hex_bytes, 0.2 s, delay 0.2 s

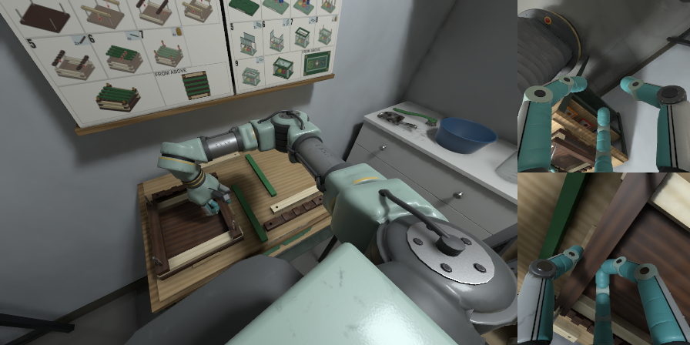R -137 519 348, 21 97 10, -85 23 -48, 17, tips 0 -38 152, 5 2 142, -6 2 142. L -486 417 -81, 0 100 0, -95 0 -30, 49, tips 0 33 147, 28 -17 146, -28 -16 147. Base. Head -34 46. Camera 714, 0 72 70, 100 0 0

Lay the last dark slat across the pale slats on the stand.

8007FB801800800800A8B80079A7D191989D8476D38AE8457FF7FA7FD800800800A76800800800800800800800800800800800800800800
